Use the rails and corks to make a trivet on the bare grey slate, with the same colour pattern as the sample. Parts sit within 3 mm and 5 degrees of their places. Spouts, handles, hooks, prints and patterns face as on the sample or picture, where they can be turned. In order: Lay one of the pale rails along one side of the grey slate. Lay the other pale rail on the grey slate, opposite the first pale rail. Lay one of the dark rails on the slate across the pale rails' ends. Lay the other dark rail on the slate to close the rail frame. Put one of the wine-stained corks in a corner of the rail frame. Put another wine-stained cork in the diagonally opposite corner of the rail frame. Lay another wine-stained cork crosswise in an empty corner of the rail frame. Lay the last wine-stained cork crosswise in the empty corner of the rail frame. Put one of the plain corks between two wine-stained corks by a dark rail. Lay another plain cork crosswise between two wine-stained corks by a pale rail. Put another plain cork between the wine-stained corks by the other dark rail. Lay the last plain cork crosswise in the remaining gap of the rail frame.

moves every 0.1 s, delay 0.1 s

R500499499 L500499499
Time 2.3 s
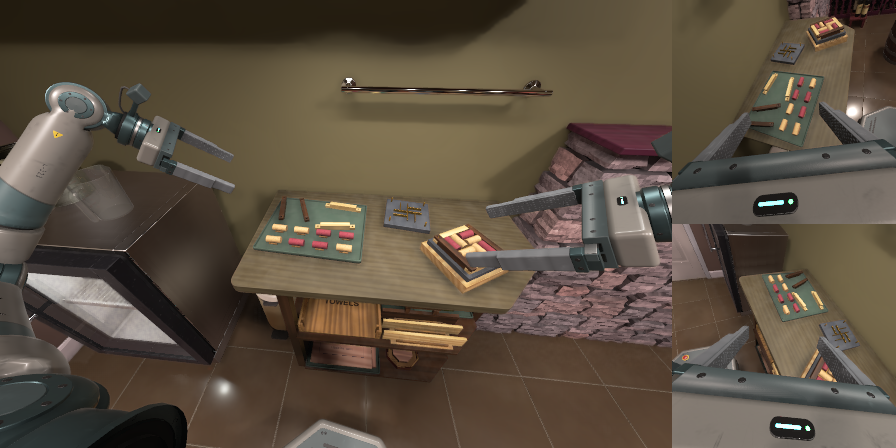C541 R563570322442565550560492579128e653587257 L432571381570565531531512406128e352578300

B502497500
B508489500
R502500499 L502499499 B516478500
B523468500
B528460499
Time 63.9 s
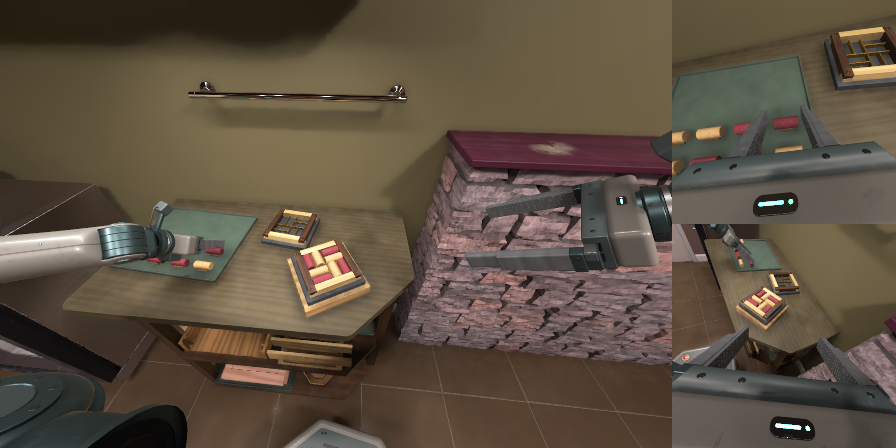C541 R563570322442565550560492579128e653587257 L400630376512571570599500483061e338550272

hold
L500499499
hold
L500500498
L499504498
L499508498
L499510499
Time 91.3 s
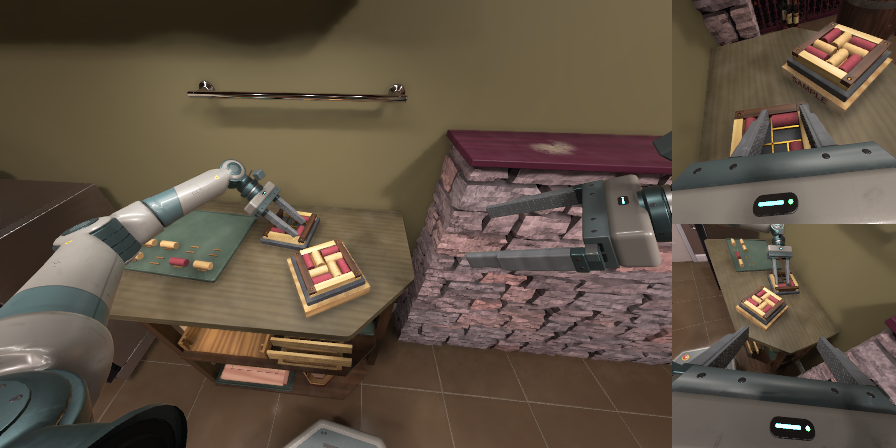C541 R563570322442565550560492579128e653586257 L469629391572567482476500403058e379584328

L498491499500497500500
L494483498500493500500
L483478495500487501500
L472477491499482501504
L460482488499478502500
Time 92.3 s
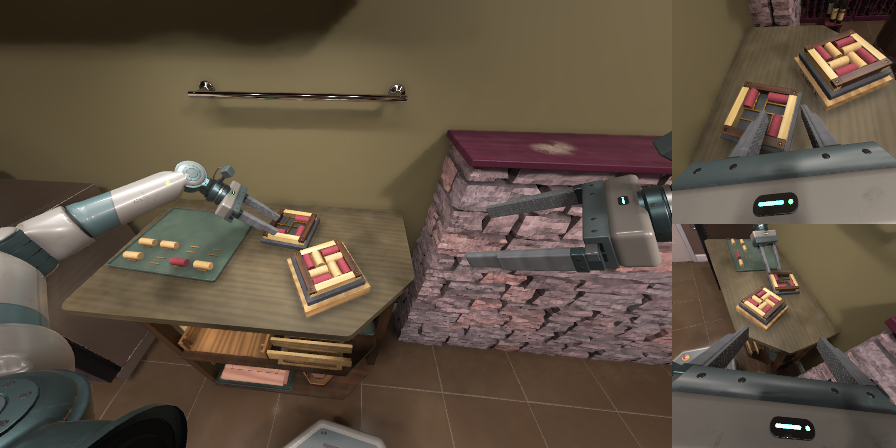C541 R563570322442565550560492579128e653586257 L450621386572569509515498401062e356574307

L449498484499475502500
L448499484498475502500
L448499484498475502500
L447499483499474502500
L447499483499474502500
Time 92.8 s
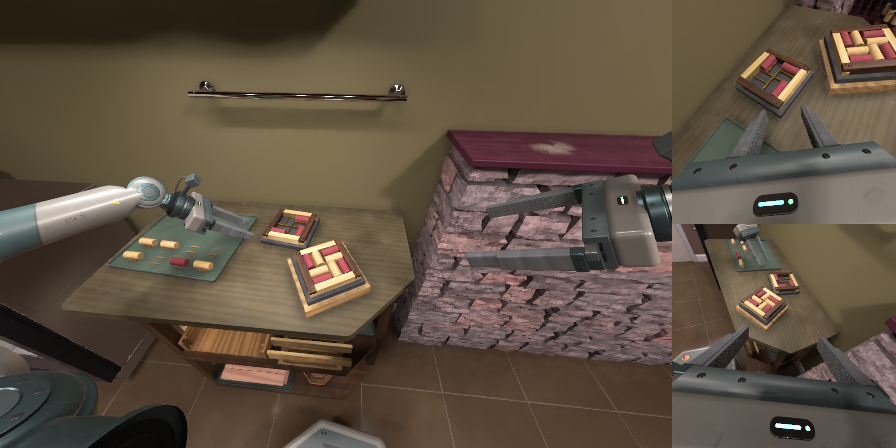C541 R563570322442565550560492579128e653586257 L429621380562572532549497413062e343561286

L447498482499474502500
L447498483499474502500
L447498483499474502500e493470460
L446499482498475502500
L446499482498475502500
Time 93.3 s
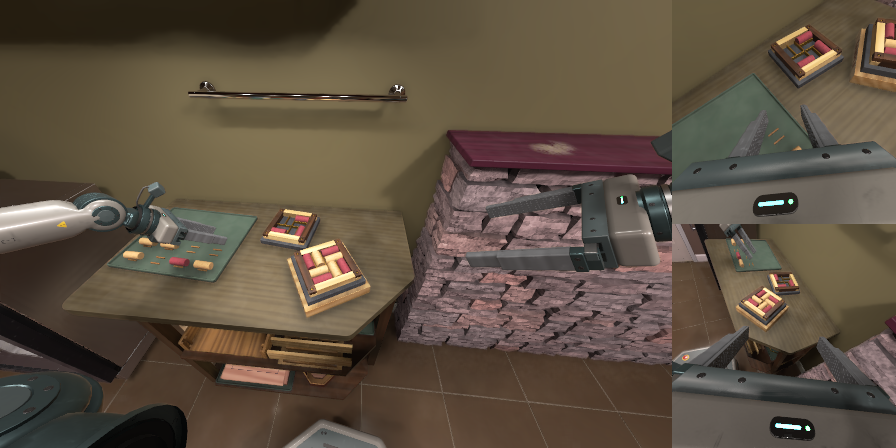C541 R563570322442565550560492579128e653587258 L407621374544574551577497437062e337546268

L446501481498474502500
L447504482499474502500
L451510483499475502500
L458516485499478502500
L470519489499483502500
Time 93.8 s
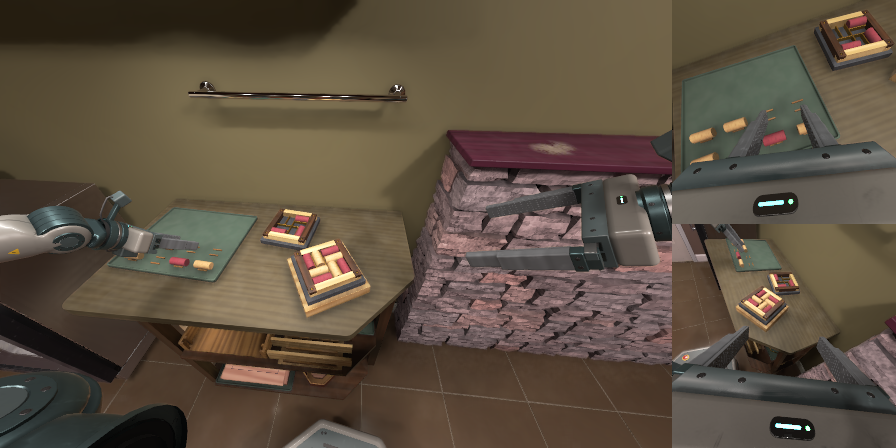C541 R563570322442565550560492579128e653587258 L386623367522576561595499467062e337537256

L482519493499489501500
L491514497500494501500
hold
hold
L500499498500499500500
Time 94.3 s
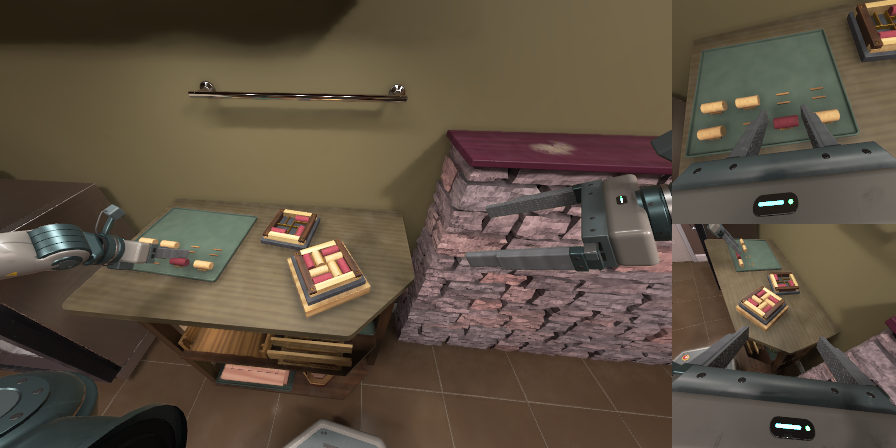C541 R564570322442565550560492579128e653587258 L378630364511577563598500483062e336539254

hold
hold
hold
L501503499
L501508499
L501511499
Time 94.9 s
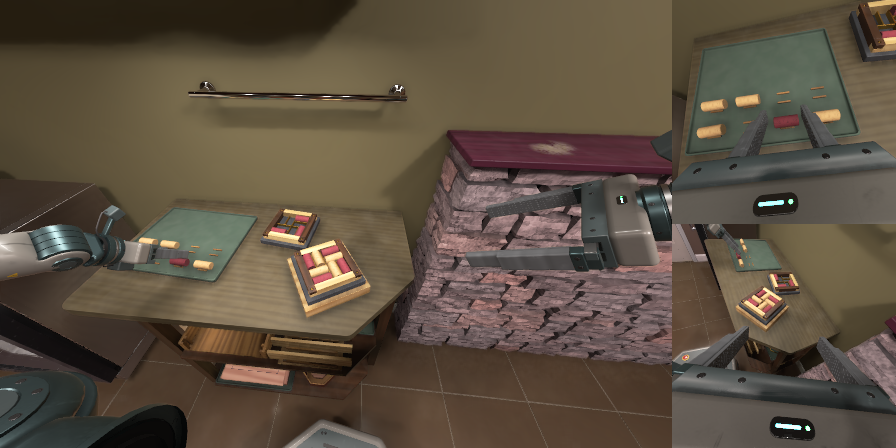C541 R564570322442565550560492579128e653587258 L377630364511577563599500484062e336539254

L500510499
L500507499
hold
hold
hold
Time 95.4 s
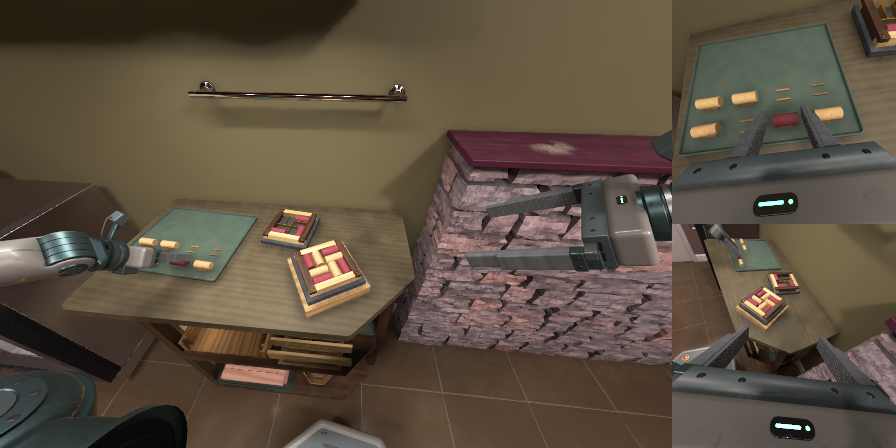C541 R564570322442565550560492579128e653587258 L378634364511577563599500484062e336541255

L501499498500500500481
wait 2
L500499499
hold
L500499499500500500490
hold
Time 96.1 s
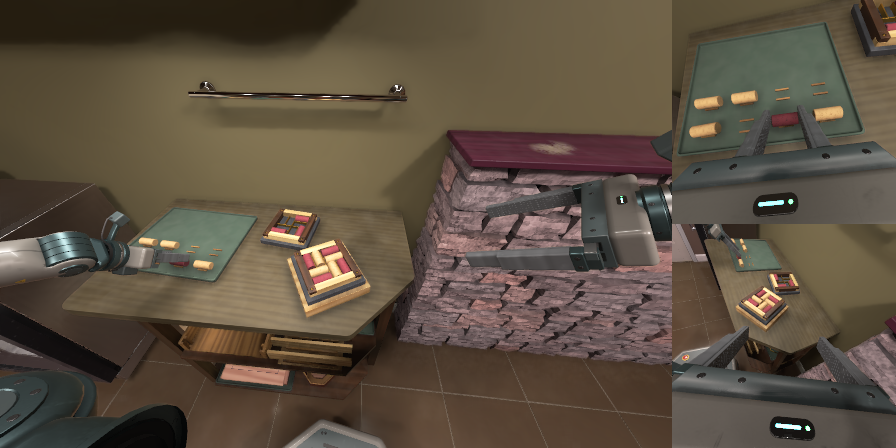C541 R564570322442565550560492579128e653587258 L378634364511577563599500483050e336541255

hold
L500490499
L501480500
L505466502500505500500
L512458505501511499500
L522461512501518499500
L532470518502522498500e502498516
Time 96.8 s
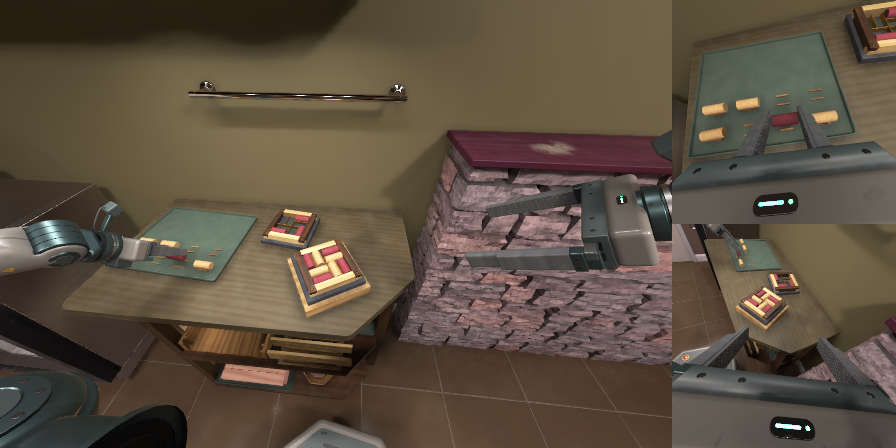C541 R564570322442565550560492579128e653587258 L379626365513577563598500479050e337537253

L539482523502524498500e500512524
L542490525502525497500
L543495526502526497500
L543497525502526498500
L544497525502526498500
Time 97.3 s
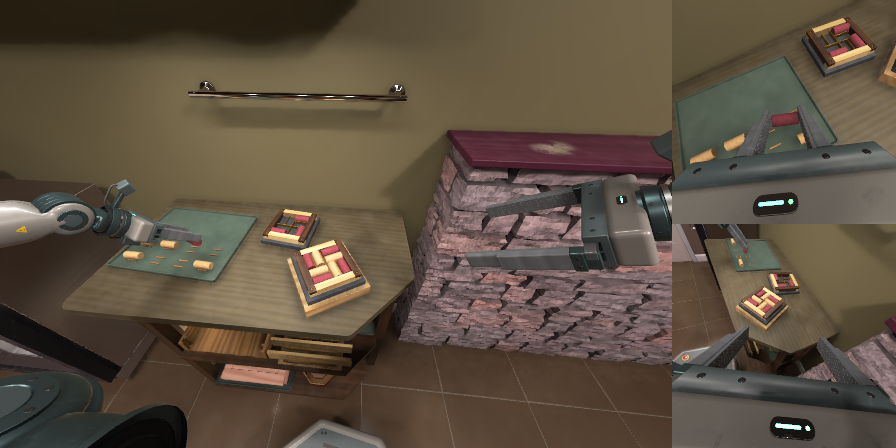C541 R564570322442565550560492579128e653586258 L393618374535575556586498450050e337540262

L544497524502525498500
L544498524502525498500
L544498524502525497500
L543498524502525498500
L542498523502525498500
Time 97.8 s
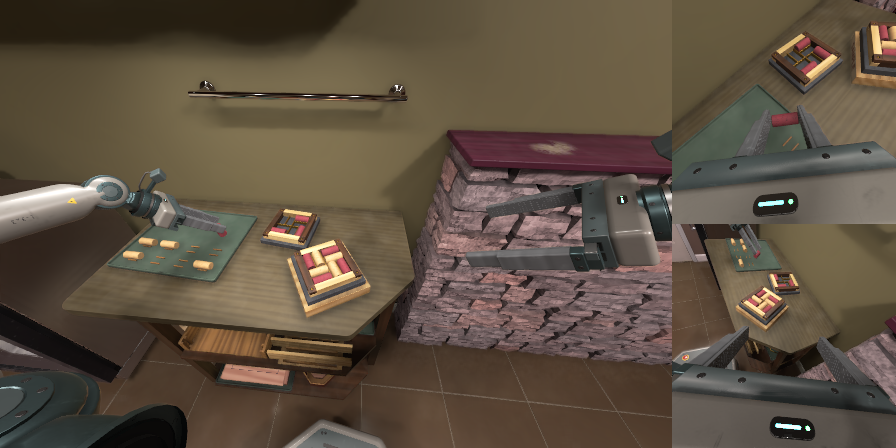C541 R563570322442565550560492579128e653586258 L410618384554573541563497423050e340555279

L542498523502525498500
L542498522502525498500
L542498523502525498500e536529559
L541499522502525498500
L540498523502525498500
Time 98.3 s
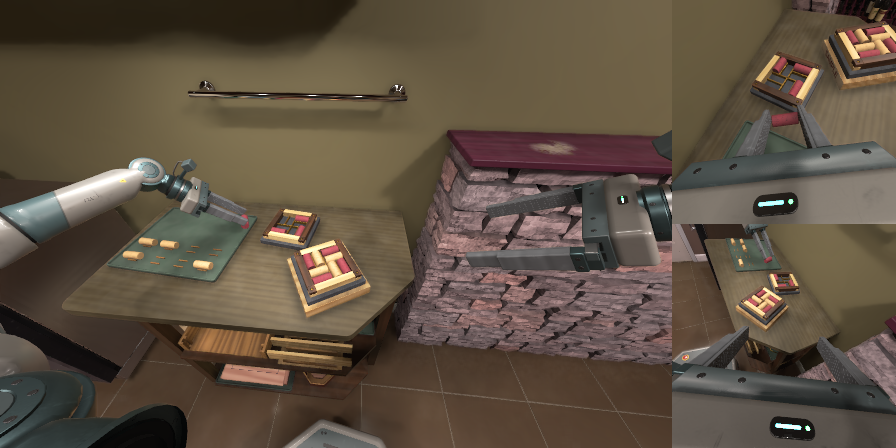C541 R563570322442565550560492579128e653586257 L427618393568570521533497406050e350569300

L540499522502525498500
L540500523502525499500
L539501522502524499500
L537504520501523499500
L532506517501520499500
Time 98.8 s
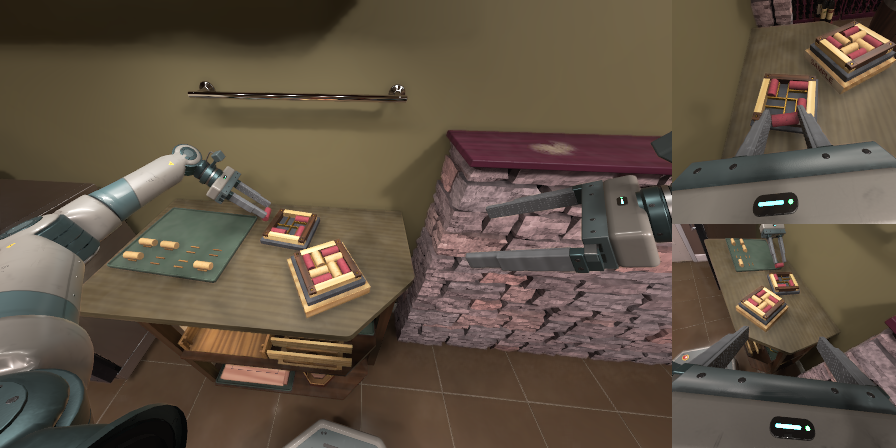C541 R563570322442565550560492579128e653586257 L442619403573568498498499400050e369577323

L525510513501516499500
L517511508501510499500
L510509504501506500500
hold
hold
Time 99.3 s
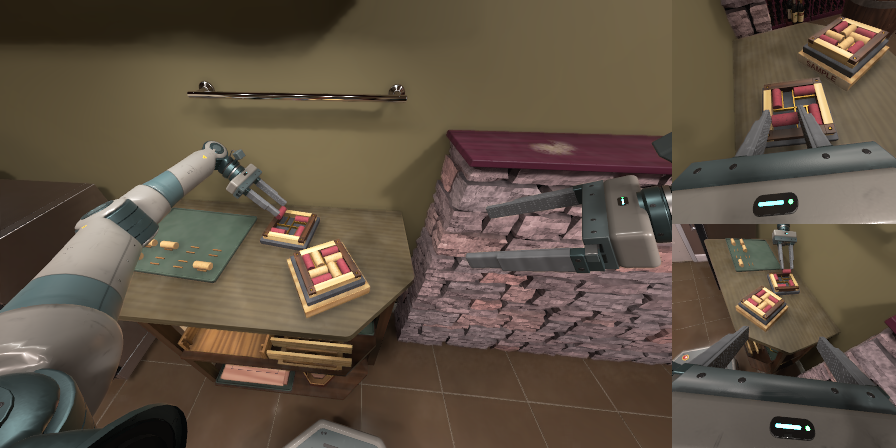C541 R563570322442565550560492579128e653586257 L452622408572567483477500403050e387579336

hold
hold
L500501499
L500503500
L500505499
L501507499
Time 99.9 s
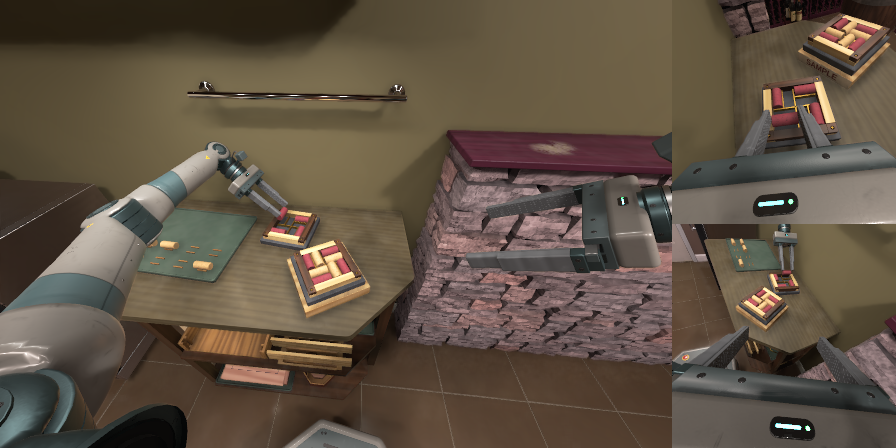C541 R563570322442565550560492579128e653586257 L452624409572567482476500403050e388579337

L501508500
L501508501
L500507501
L500507501
L499507500
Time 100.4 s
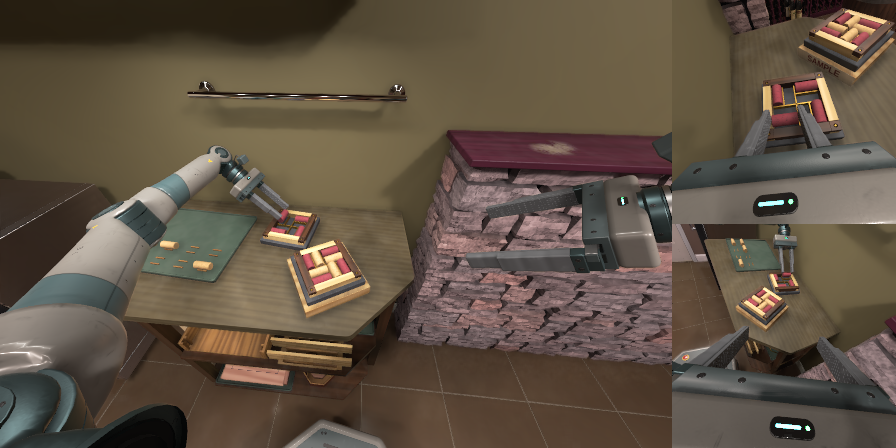C541 R563570322442565550560492579128e653586257 L452627409572567482476500403050e390580337

L500506499
hold
hold
hold
hold
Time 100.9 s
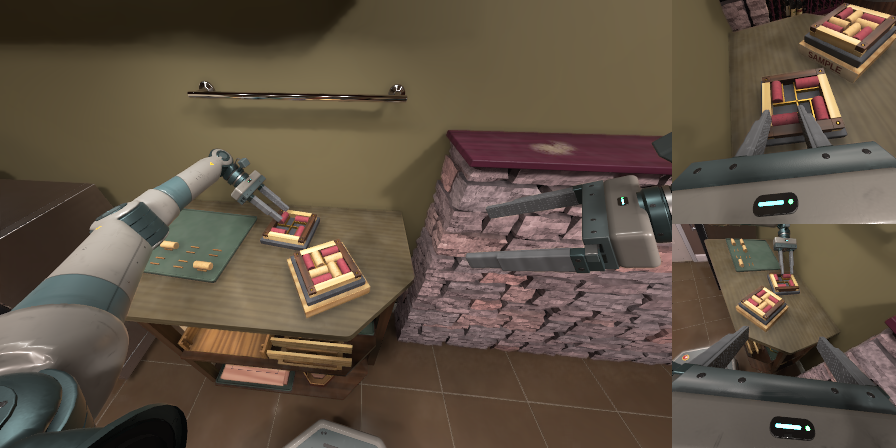C541 R563570322442565550560492579128e653586257 L452629410572567482476500403050e390581337

L500499499500500500510
L500499499500500500508
hold
hold
L499495498500498500500
L498487497500496500500
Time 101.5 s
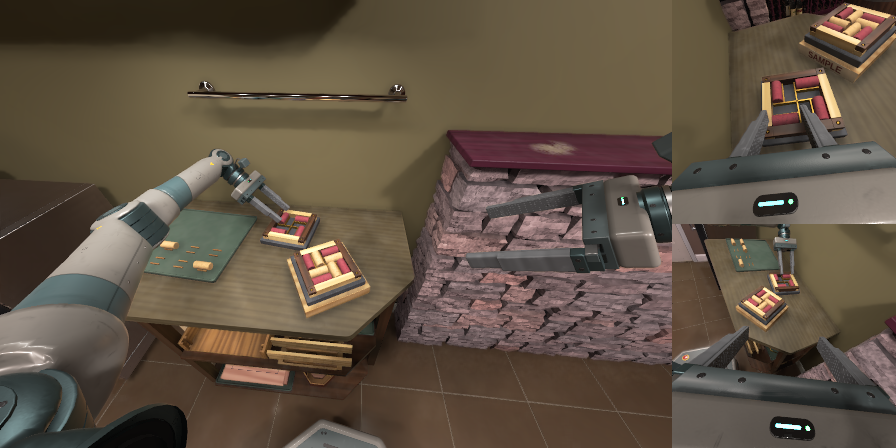C541 R563570322442565550560492579128e653586257 L452629410572567482476500403060e391581337

L494481494500490500500
L488478488499484501500
L481481481499479502504
L475485476499477502500
L473489473499475501500
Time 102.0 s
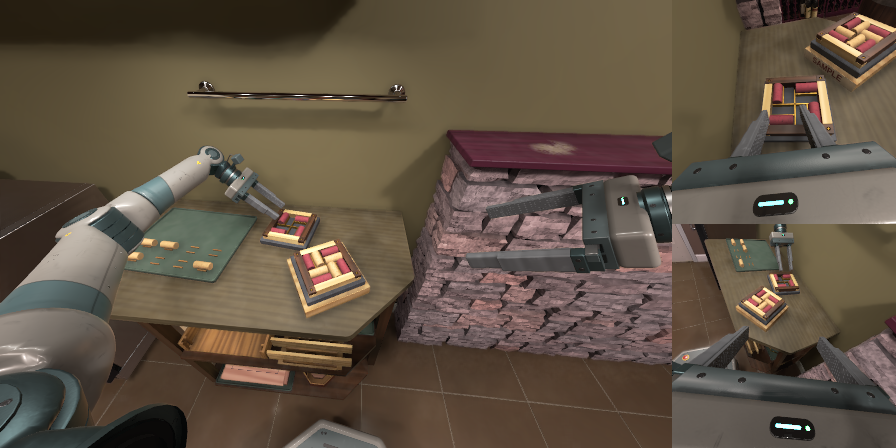C541 R563570322442565550560492579128e653586257 L449624407573568493491499400062e378580329

L472494472498475501500
L471497471498474501500
L471498471498475501500
L470498470499475501500
L470498470499475501500
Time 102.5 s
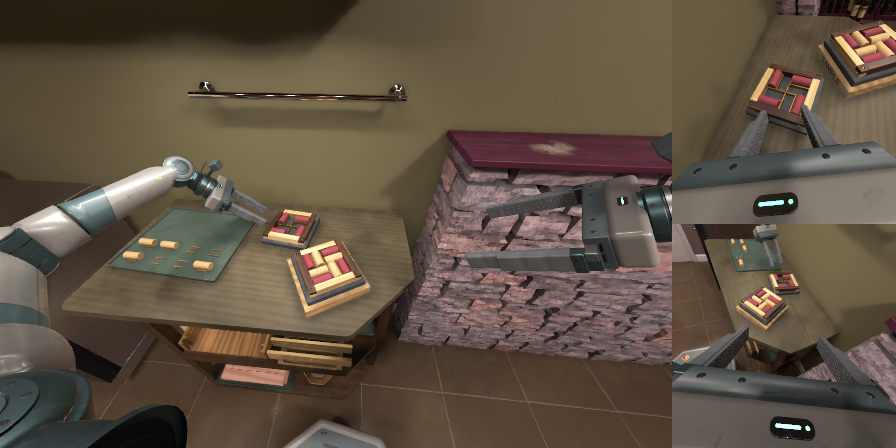C541 R563570322442565550560492579128e653587257 L438622397569570517526498404062e356574308

L469499470499475502500
L469499470499475502500
L469498470498475502500
L469498469498474501500
L469498469498474501500
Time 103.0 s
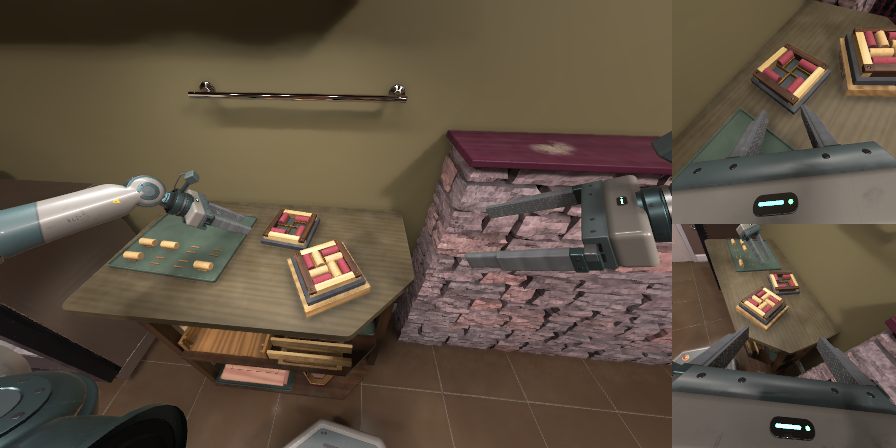C541 R563570322442565550560492579128e653587257 L425622386557573539558498419062e343562287

L468498469499474502500
L468499469499475502500
L468499469499475502500
L468501469498475501500e495478468
L468504469498474501500
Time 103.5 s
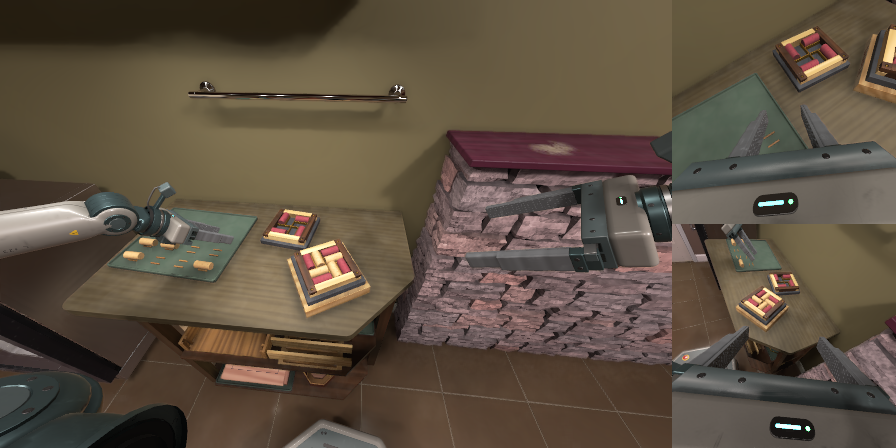C541 R563570322442565550560492579128e653587257 L412622374538575555583498445062e338548271

L469508471499475502500
L472513474499476502500
L479516480499480502500
L486518486499486501500
L492515492500491500500
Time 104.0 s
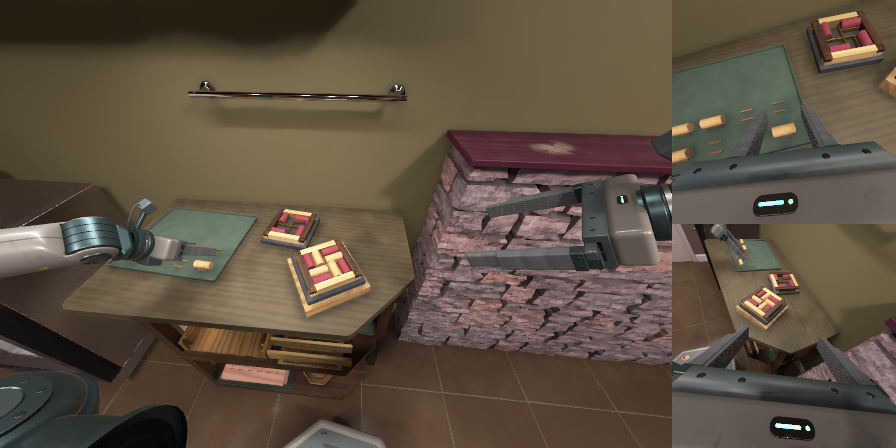C541 R563570322442565550560492579128e653586258 L400625363516577562597500475062e336543261

L496510496
hold
hold
hold
hold
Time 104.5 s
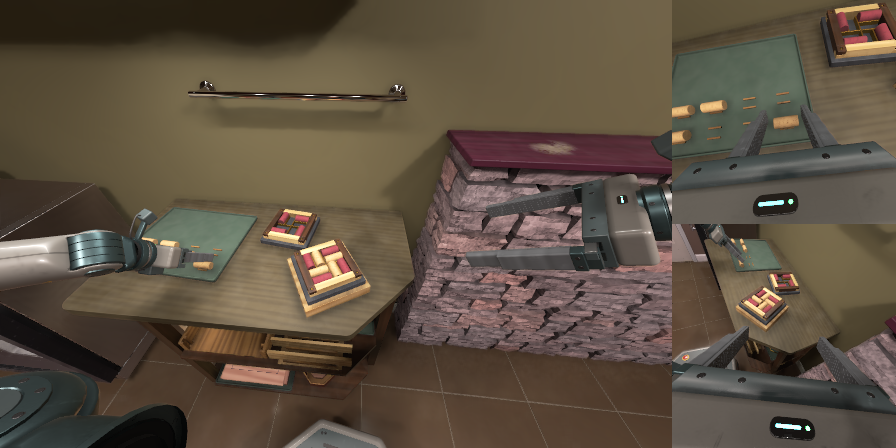C541 R563570322442565550560492579128e653586258 L398630361511577563599500483062e336544262

hold
L500503499
L500508499
L500511499
L500510499
L500507499
L500503499500500501500
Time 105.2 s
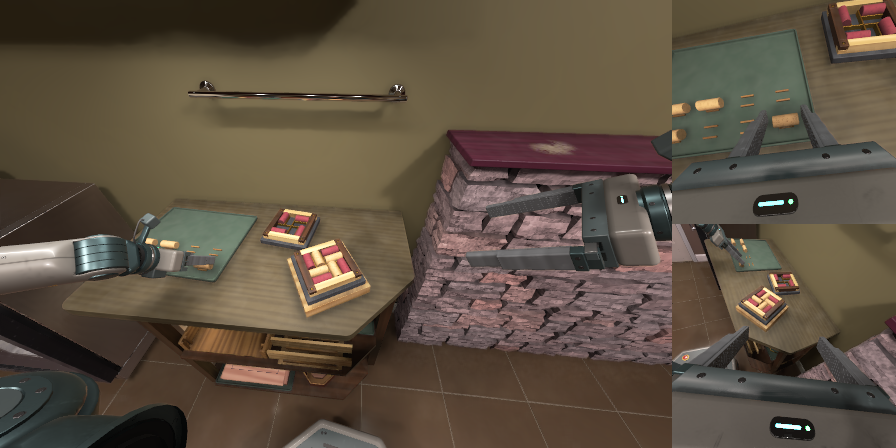C541 R564570322442565550560492579128e653586258 L398633361511577563599500483062e336545263

hold
hold
hold
L500499499500500500481
hold
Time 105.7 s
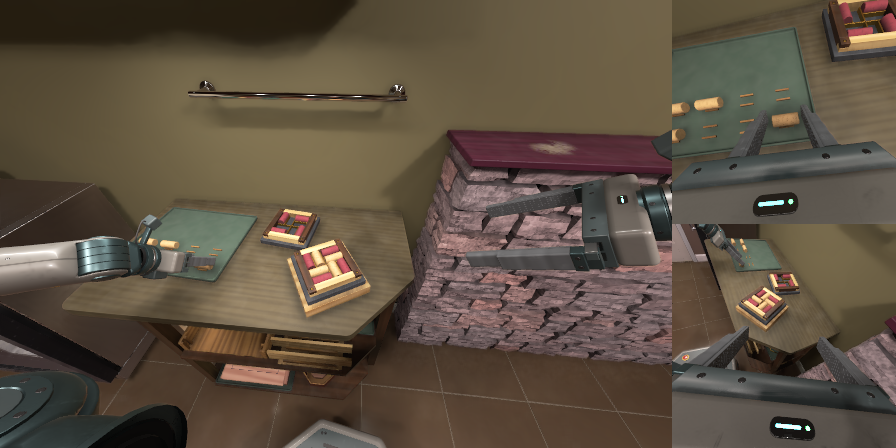C541 R564570322442565550560492579128e653586258 L398634361511577563599500483059e336546264

hold
hold
hold
L501499499500500500490
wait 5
L501499499
hold
hold
L501491499
L501481500
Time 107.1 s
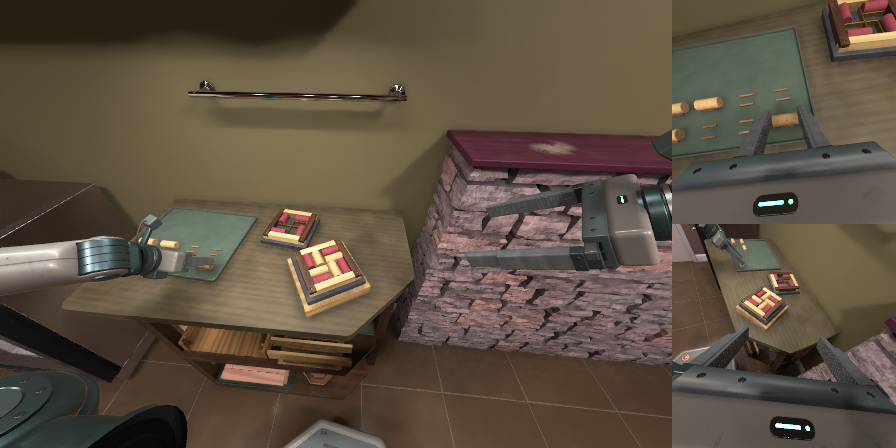C541 R564570322442565550560492579128e653586258 L398634361511577563598500483050e337546264

L504466502501500500500
L511456507
L526459517502501500500
L540470527502502499500
L550483535502502499500
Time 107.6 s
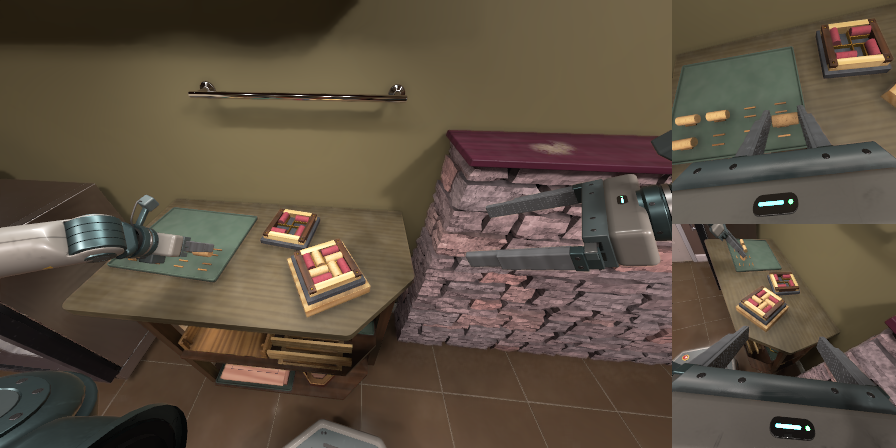C541 R563569322442565550560492579128e653586258 L403621365511576564598500482050e337544263

L554492539503502499500
L556496540503502500500
L557497539503502500500
L557497539503502500500e531540566
L557498540503502499500e535536563
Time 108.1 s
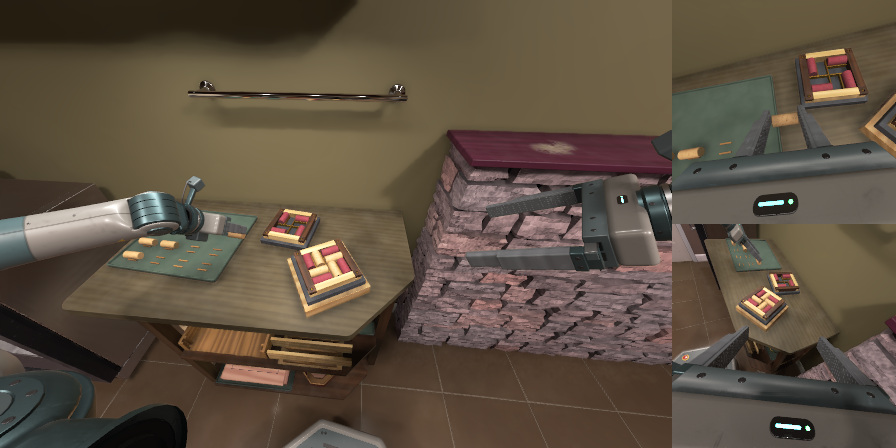C541 R563570322442565550560492579128e653586258 L424618380514574566598500479050e343561287

L557499540503502499500e539531561
L556501539503502499500
L552504535503502500500
L545507530503502500500
L532510521
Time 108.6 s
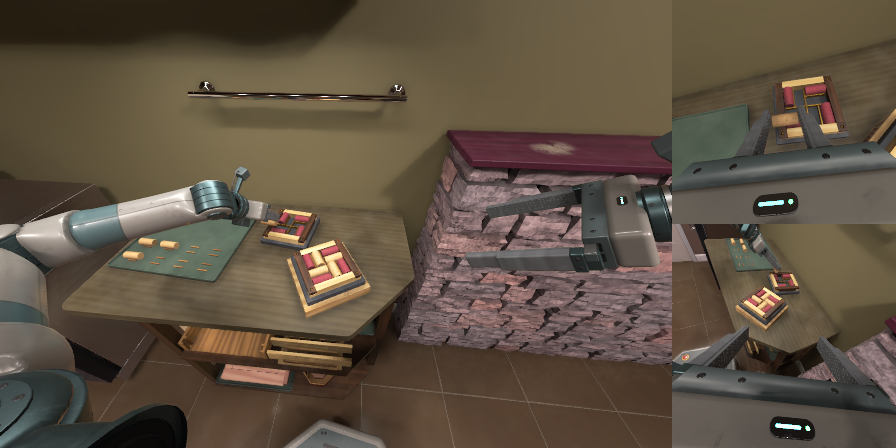C541 R563570322442565550560492579128e653586257 L446619396516572567597500477050e357574310

L520512513
L510509506
L504505502
hold
hold
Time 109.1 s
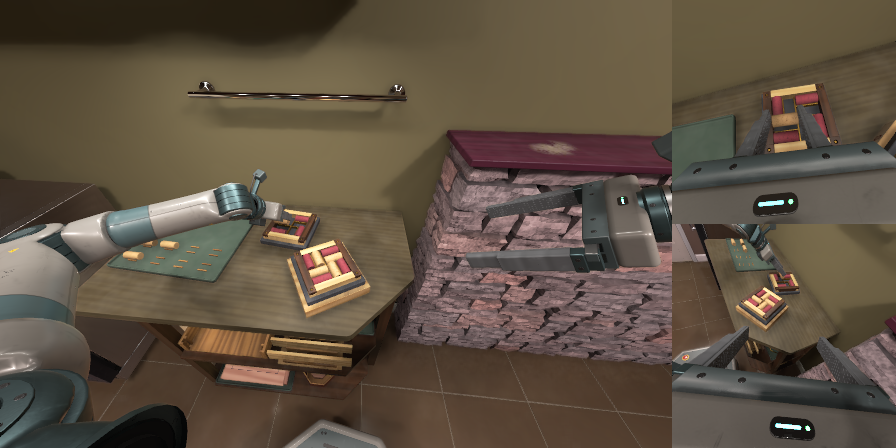C541 R563570322442565550560492579128e653586257 L453623400517571568597500476050e365579317

hold
hold
hold
hold
L499499499
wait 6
L500500499
L499502499
L499505499
L499507499
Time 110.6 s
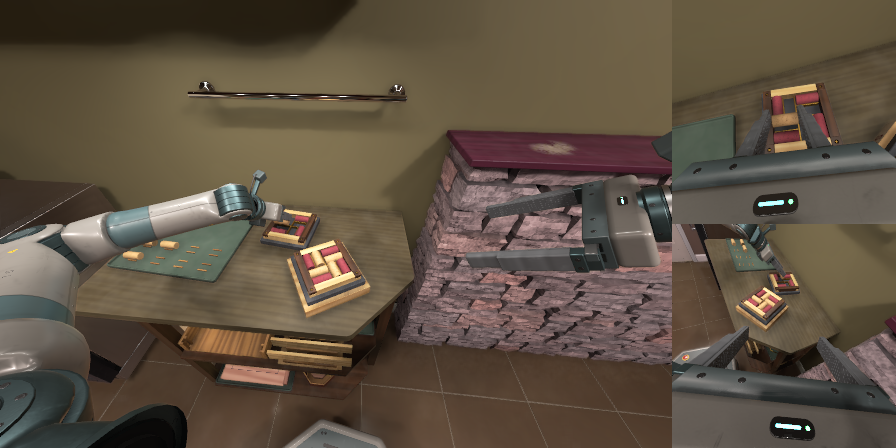C541 R563570322442565550560492579128e653586257 L452624401517571568597500476050e365580317

L499508499
L498508499
L498507499
L498507499
L499506499
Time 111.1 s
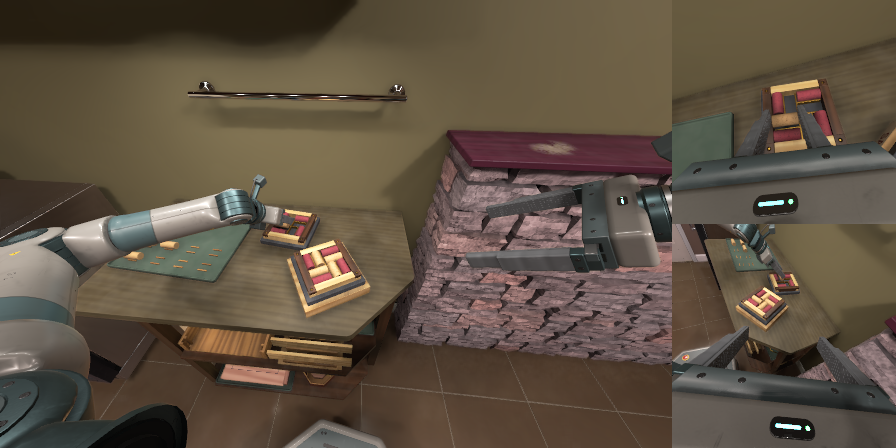C541 R563570322442565550560492579128e653586257 L452627401517571568597500476050e364581316

L500506499
L500504499
hold
hold
hold
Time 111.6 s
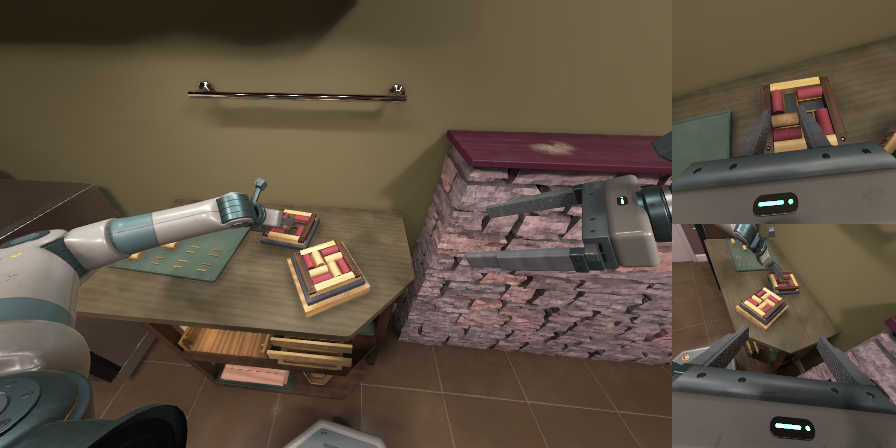C541 R563570322442565550560492579128e653586257 L452629401517571568597500476050e364582316

hold
L500499499500501500510
L500499499500501500508
hold
L500499499500500500500
L499494499
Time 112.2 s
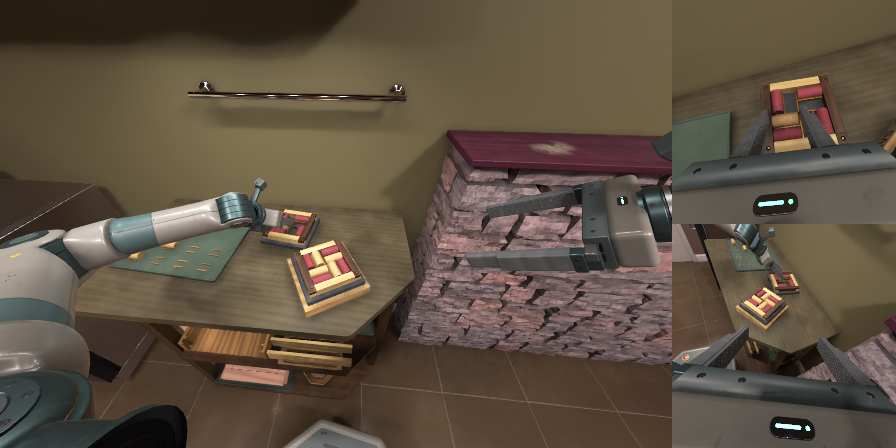C541 R563570322442565550560492579128e653586257 L452629401517571568597500475058e364582316

L497486498
L485479495500499500500
L467476490499498500500e476476480
L448479486499498500504
L436485482499498500500
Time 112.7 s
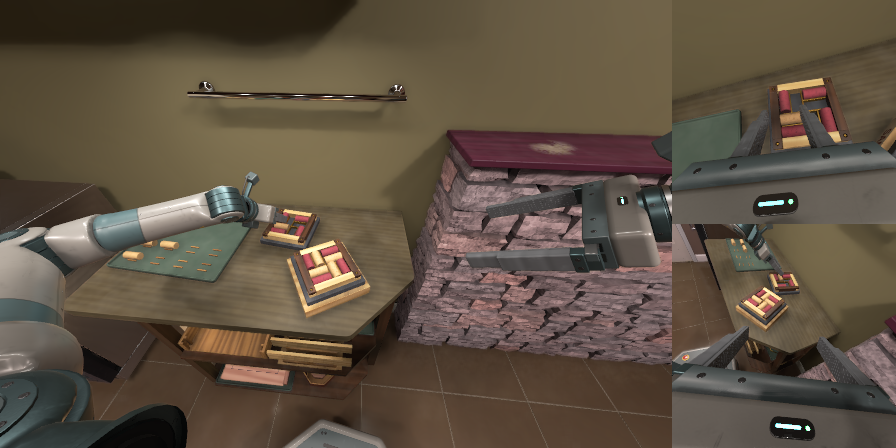C541 R563570322442565550560492579128e653586257 L446624399516571568597500476058e361578313

L430493480498498500500
L428497480498498500500
L427498480498497500500
L427499480
L427499480499497501500
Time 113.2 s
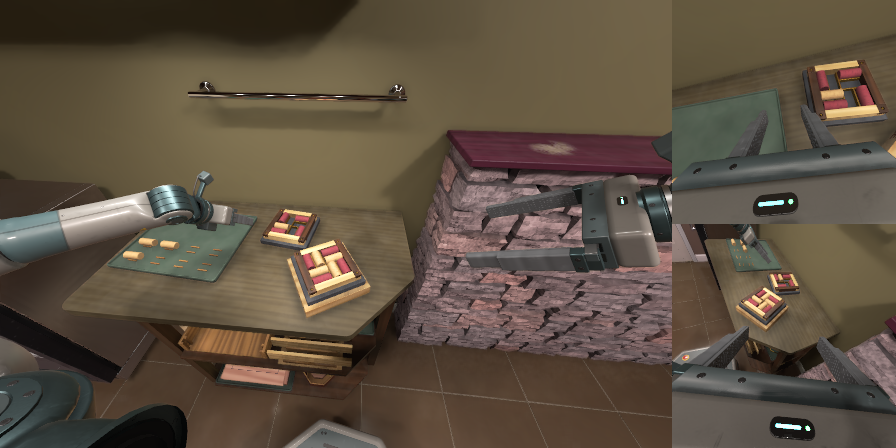C541 R563570322442565550560492579128e653587257 L418621392514573567598500479062e346565293

L427499480499498501500
L427498480499498501500
L427498479498497500500
L427498479e492469455
L427499479498497500500
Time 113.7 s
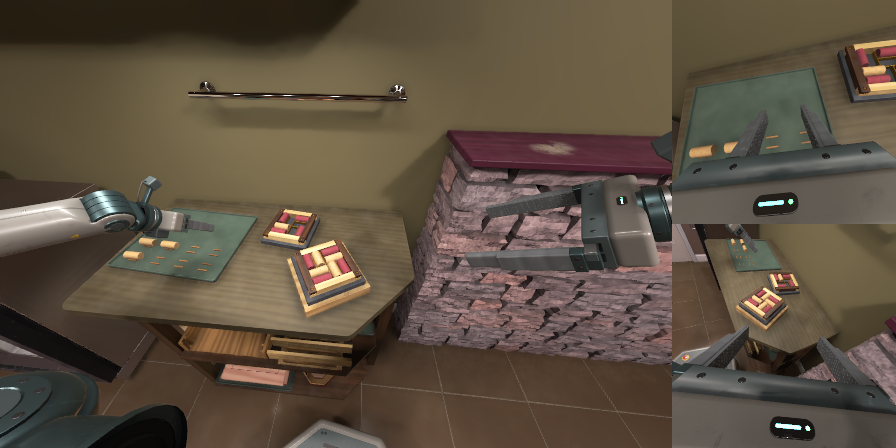C541 R563570322442565550560492579128e653587257 L388621384512574566598500482062e338550272

L427498480499497501500
L427498480499497501500
L427499480499497501500
L427500480
L431505481499498501500e500491482
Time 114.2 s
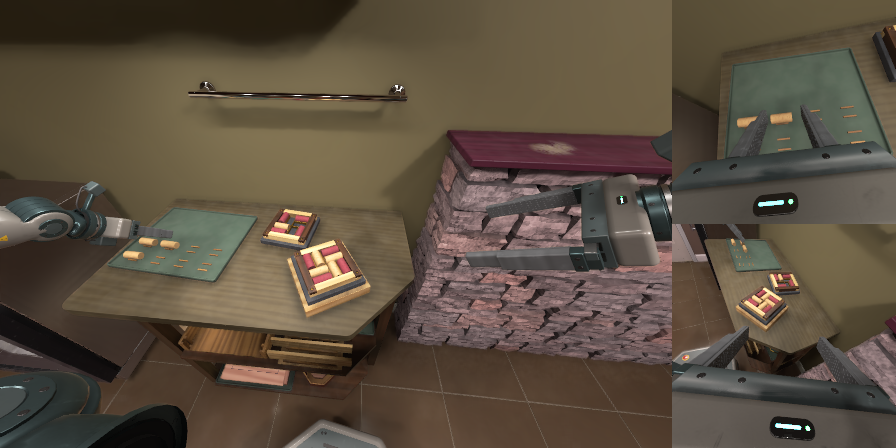C541 R564570322442565550560492579128e653587258 L359622377509576565599500486062e337538257

L438513483499498501500
L452518486499498500500
L469521491
L484517495
L494510497
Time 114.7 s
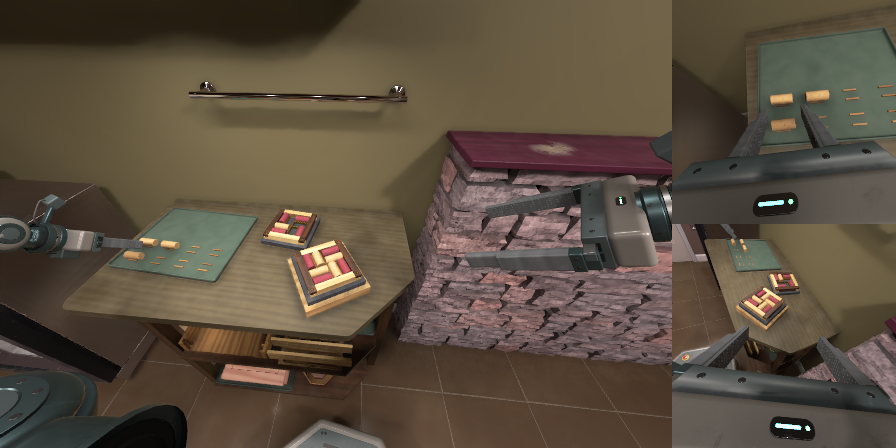C541 R564570322442565550560492579128e653587258 L339628371508576564599499488062e337538252

hold
hold
hold
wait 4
L502498499
hold
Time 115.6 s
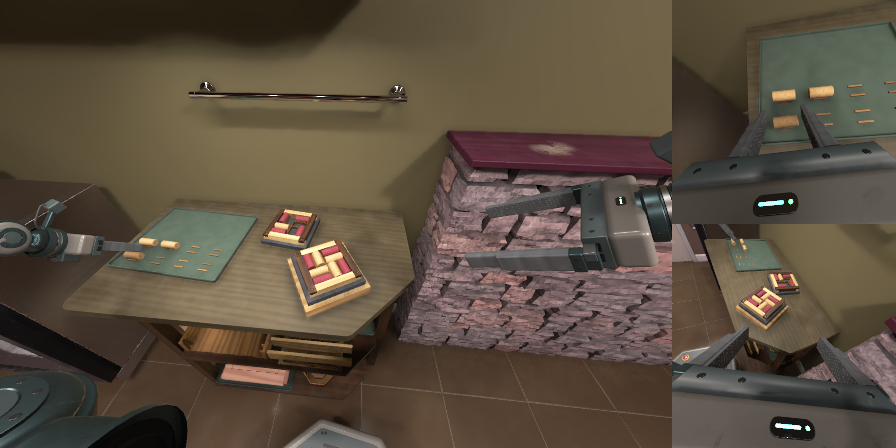C541 R564570322442565550560492579128e653587257 L338630371508577564599500488062e336539253

hold
hold
L501503500
L501507500500501501500
L501510500
